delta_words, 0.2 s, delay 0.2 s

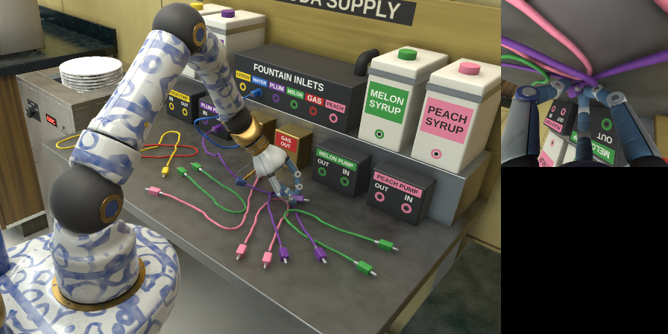R 141 629 987, 63 77 -13, 25 -4 97, 14, tips 0 -33 146, 6 3 147, -5 1 147. Base. Camera 648, 2 49 87, 100 -4 0

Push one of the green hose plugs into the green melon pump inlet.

R up 13 away 1 tipaway 0 open 1t500514495i482490488m518491488 B500500500
